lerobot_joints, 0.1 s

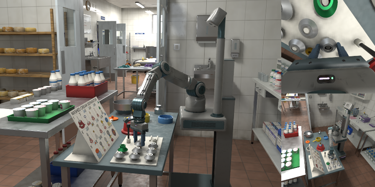R joints -42 60 27 71 -28 56 28, 413 533 46, 0 0 -100, 70 -71 0, 57. Torso joints 466. Base. Camera 229 2030 609, 11 -98 -18, -99 -12 0
{"j1.pos": -41.8, "j2.pos": 59.9, "j3.pos": 27.1, "j4.pos": 70.7, "j5.pos": -28.5, "j6.pos": 56.1, "j7.pos": 28.4, "grip.pos": 52, "t1.pos": 466.4, "forward.pos": 0.0, "left.pos": 0.0, "turn_left.pos": 0.0}

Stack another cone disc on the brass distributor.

{"j1.pos": -40.4, "j2.pos": 55.9, "j3.pos": 28.0, "j4.pos": 72.4, "j5.pos": -27.2, "j6.pos": 58.4, "j7.pos": 27.5, "grip.pos": 47, "t1.pos": 466.5, "forward.pos": 0.0, "left.pos": 0.0, "turn_left.pos": 0.0}
